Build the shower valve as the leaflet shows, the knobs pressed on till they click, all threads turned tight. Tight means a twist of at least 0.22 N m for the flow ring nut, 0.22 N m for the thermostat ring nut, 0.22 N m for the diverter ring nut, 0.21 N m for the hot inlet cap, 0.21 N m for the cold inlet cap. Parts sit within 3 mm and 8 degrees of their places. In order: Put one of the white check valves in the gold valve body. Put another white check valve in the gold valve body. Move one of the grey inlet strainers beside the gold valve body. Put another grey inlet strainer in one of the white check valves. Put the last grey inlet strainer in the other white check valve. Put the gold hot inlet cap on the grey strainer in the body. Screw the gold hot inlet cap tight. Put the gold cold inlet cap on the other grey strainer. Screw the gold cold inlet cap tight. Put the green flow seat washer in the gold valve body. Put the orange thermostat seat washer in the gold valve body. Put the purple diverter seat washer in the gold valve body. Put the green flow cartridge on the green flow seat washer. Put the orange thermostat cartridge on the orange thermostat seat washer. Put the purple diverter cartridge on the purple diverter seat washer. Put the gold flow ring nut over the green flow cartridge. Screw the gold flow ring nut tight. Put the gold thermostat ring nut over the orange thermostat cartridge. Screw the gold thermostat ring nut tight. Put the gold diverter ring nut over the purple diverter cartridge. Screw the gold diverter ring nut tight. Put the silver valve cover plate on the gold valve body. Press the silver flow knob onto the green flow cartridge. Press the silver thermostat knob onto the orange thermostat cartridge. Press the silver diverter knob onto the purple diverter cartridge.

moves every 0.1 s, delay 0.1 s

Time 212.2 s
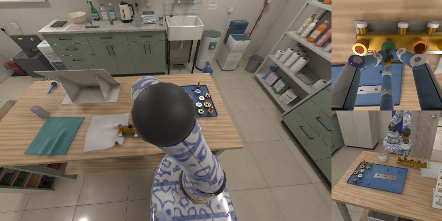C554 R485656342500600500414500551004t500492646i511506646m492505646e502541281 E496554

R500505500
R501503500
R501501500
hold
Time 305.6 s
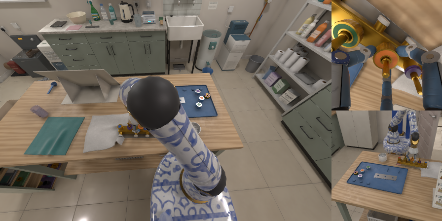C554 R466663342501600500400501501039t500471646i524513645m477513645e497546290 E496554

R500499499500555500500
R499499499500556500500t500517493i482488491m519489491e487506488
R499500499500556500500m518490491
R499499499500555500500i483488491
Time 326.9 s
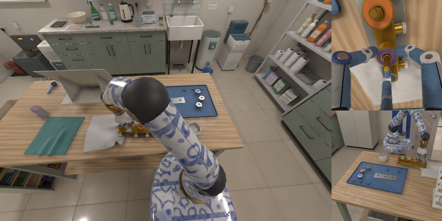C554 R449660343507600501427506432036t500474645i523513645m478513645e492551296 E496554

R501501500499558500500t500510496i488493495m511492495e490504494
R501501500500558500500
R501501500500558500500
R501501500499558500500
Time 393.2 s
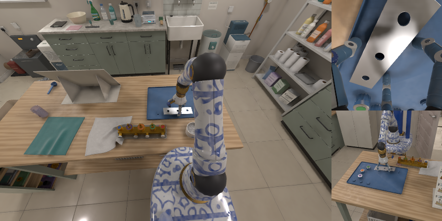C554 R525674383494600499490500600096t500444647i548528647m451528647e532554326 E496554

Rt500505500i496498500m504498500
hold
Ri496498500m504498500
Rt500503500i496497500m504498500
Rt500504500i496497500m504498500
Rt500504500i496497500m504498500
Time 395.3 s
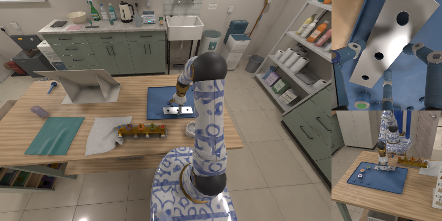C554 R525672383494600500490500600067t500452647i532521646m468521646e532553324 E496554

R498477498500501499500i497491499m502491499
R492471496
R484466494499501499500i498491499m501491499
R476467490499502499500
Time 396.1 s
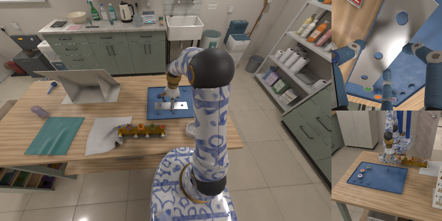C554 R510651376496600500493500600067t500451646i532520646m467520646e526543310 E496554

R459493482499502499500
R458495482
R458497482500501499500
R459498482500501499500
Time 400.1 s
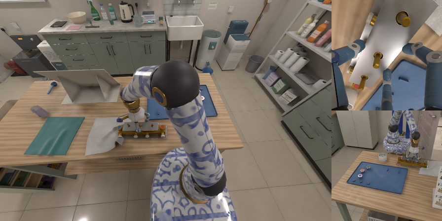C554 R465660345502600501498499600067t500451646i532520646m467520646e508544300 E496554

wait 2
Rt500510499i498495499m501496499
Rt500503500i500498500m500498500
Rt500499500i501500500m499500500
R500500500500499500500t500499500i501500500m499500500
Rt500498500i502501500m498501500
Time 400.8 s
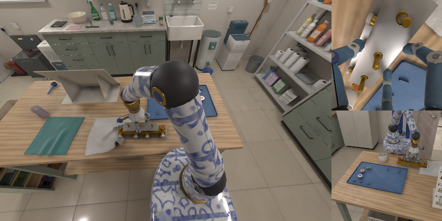C554 R465660345502600501498499600070t500449646i533521646m467521646e507545301 E496554

Rt500498500i503501500m497501500
Rt500495500i508503500m493503500
R501500500500499500500t500492500i515507500m487506500
R501498500t500495500i512506500
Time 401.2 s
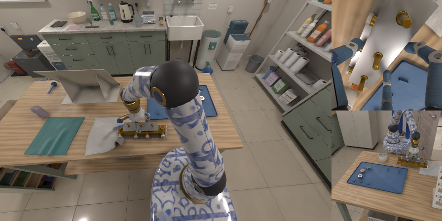C554 R465660345502600501497499600084t500444647i540524647m460524646e507545301 E496554

R500494500t500499500i507503500
R500490500t500503500
R500487500i501500500
R500485500
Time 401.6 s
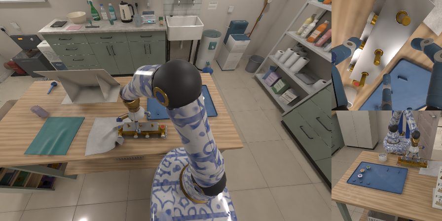C554 R465656345502600501497499600094t500444647i547527647m453527646e509543299 E496554

R500485500t500501500
R500491500
hold
R500500500
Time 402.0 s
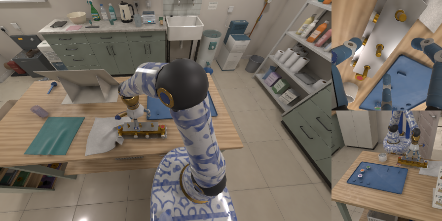C554 R465652345502600501497499600094t500445647i547527647m453527646e511542298 E496554

hold
R500498500t500503500i498498500m503498500
R500493500t500508500i493496500m508496500
R503488501t500512500i490494500m511494500
R515487506t500512500i490494500m511494500
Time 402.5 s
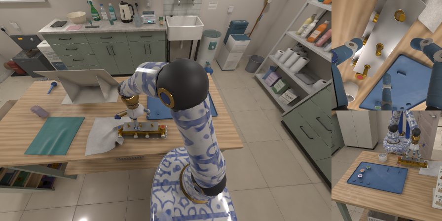C554 R465650345502600501497499600084t500450647i543525647m458525646e512541297 E496554

R528489513t500512500i490494500m510494500
R542492520t500504499i495497499m505497499
R552495525t500515496i480489494m519489494
R556497527500501500500t500503500i497498500m502499500
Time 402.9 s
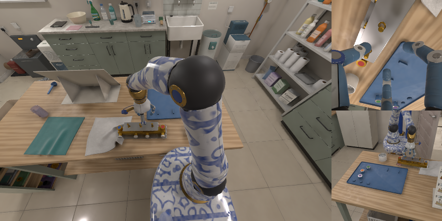C554 R480646352501600501497499600059t500462646i533519646m468518646e520539296 E496554

R557498527t500509499i489494498m510494498
R557499526500500500500t500496502i506503503m493504503
R556500526m495503502
R557501527
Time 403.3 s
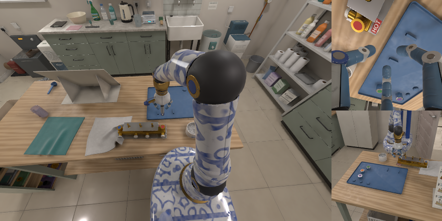C554 R502645362500600500497500600041t500469645i524514645m476514645e525538298 E496554

R556502527
R556502527i501501500
R556504526500501500500
R557506526
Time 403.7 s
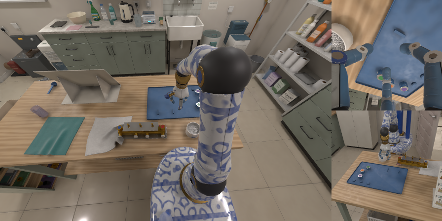C554 R528646373500600500497500600053t500465646i530517647m470517646e531540305 E496554

R556508526
R555513526
R551519524501500500500
R539524518
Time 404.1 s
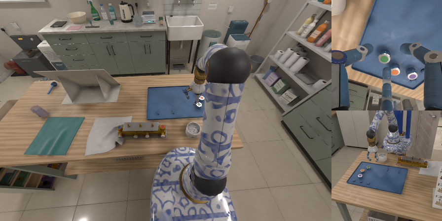C554 R553650385500600499498501600054t500465647i530517647m470517646e539547317 E496554

R525526511
R512522506e502512514
R504517503
R500509501
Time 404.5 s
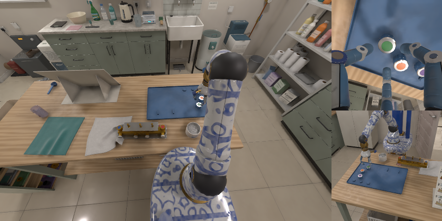C554 R566662390499600499498501600054t500465647i530517647m470517646e544555326 E496554

hold
hold
hold
R499506499
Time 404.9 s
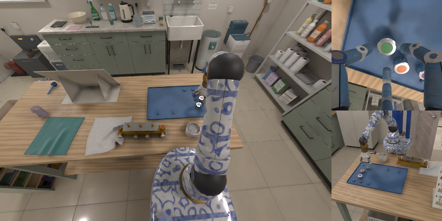C554 R566663391500600500498500600054t500465647i530517647m470517646e544555327 E496554

R499513499
R499517499
R500518499
R500514499
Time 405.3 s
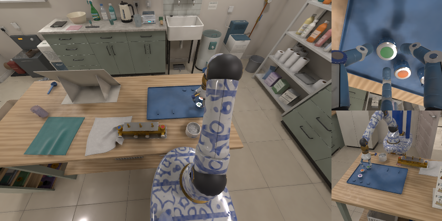C554 R565669390500600500498500600054t500465647i530517647m470517646e545558329 E496554

R500510500
R500507500
R500505500
hold
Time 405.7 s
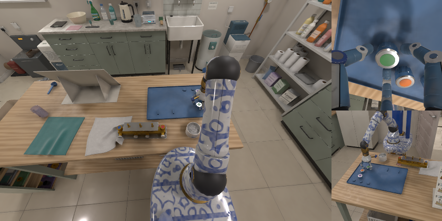C554 R565673390500600500498500600054t500465647i530517647m470517646e545559331 E496554

hold
hold
Rt500505500i495497500m504497500
R500500500500499500500
R500500500500498500500t500505500i495497500m504497500
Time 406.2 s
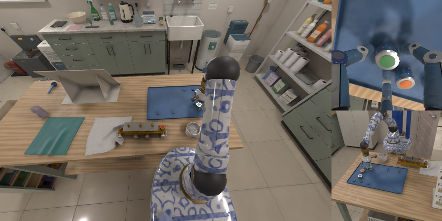C554 R565674390500600500497500600049t500468647i528516647m472516647e545559331 E496554

R500500500500498500500t500505500i495497500m504498500
R500499500500498500500t500505500i495497500m504498500
R500499500500498500500t500505500i498499500m504498500
Rt500499500i500500499m504498500
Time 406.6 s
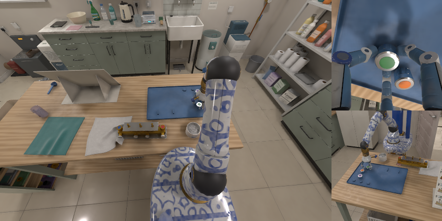C554 R565674390500600500494500600038t500473647i523514647m476514647e546559331 E496554

R500499500500498500500t500506498i490494496m508496497
R500494499500497500500t500520491i474484486m523487487
R499487499500497500500t500526487i468482480m529483481
R497478498500494500500
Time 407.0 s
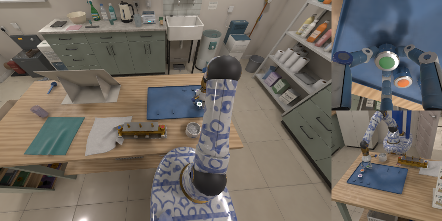C554 R565672390500600500491500600034t500475646i522513646m479512646e546559330 E496554

R493470496500491500500t500524488i470482481m528485483
R483463489500489500500t500523489
R472461483500487500500t500524488i469480479m530485481
R463467478499486500500t500528485i465478475m534483477
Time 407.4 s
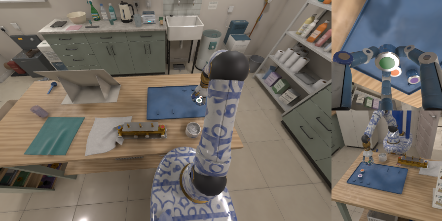C554 R558656386500600501474499596033t500476646i521513646m479511645e542548319 E496554

R458476474499485500500t500530483i462477471m537481474
R455484472499485500500t500532481i461476468m538480471
R453488471499486500500
R452492471499486501500t500531482
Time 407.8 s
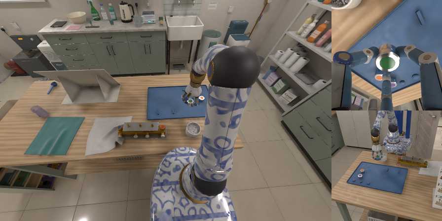C554 R541648375500600501455500589032t500476645i521513646m479511645e538542309 E496554

R452494470499485501500
R452496470499485500500
R452497470499485500500
R451498471499485501500
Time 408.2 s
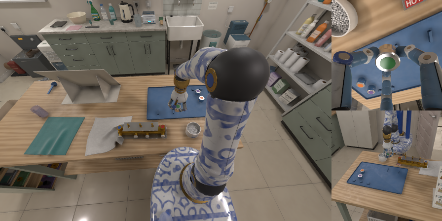C554 R517646361501600500434500575032t500476645i521513646m479512645e532537296 E496554

R452498471499486501500
R453499470499486501500
R454499471500486501500
R460499475500488500500
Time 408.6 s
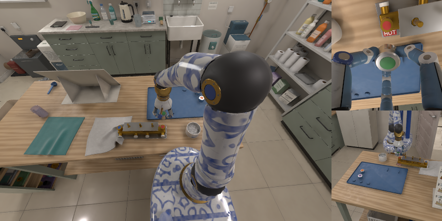C554 R498645350500600500421500561032t500476645i521513646m479512645e530536292 E496554

R469500480499491500500
R479500487499493501500
R486500492499495501500
R493500496i461475468m538481471
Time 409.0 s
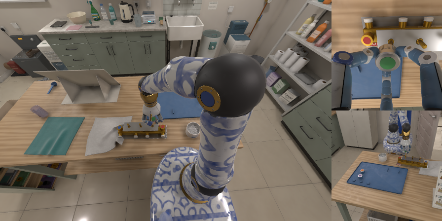C554 R485645342500600500413500549032t500476645i521513646m479511645e526536290 E496554

hold
hold
hold
R499500500
R499501500
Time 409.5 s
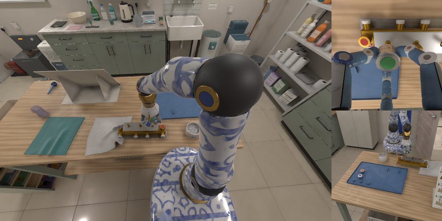C554 R485645341500600499413500549032t500476645i522513646m479512645e526536290 E496554

R499503500
R499505500
R499506500
R500506500
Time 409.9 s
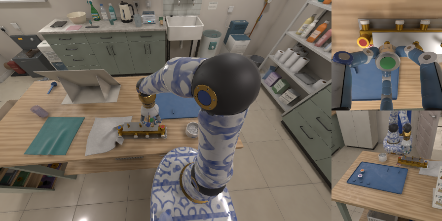C554 R484647341500600499413500549032t500476645i522513646m479512645e525536292 E496554

R501506501
R501506500
R500506500i461475468m538482472
R500506500
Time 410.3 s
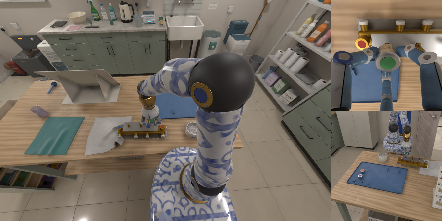C554 R484650341500600499413500549032t500476645i522513646m480512645e525537293 E496554

R500506500
R500506500
R500504500
R500502500
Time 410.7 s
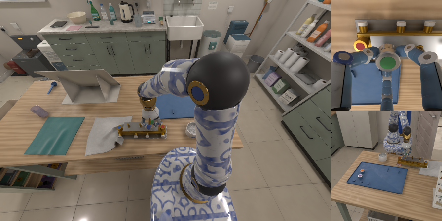C554 R484653341500600499413500549032t500476645i522512646m480512645e524537295 E496554

hold
hold
hold
R500502500
R500505500
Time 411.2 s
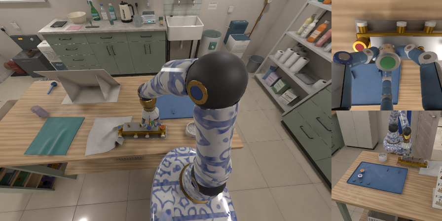C554 R484653341500600499413500549032t500476645i522512646m480512645e524537295 E496554

R500506500
R500508500
R500509500
R499509500i460477469m536479472
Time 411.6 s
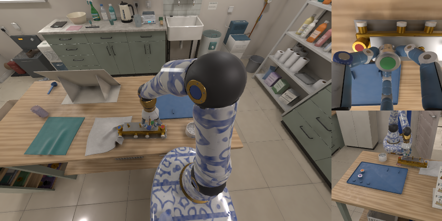C554 R484654342500600500413500549032t500476645i522512646m480512645e523538296 E496554

hold
hold
R499506500
R500503500
R500500500
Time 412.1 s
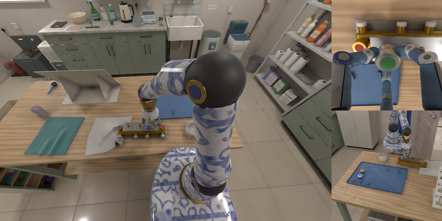C554 R484654342500600499413500549032t500476645i522512646m480511645e523538296 E496554

R499498500
R499497500501500500500
R499496500
hold
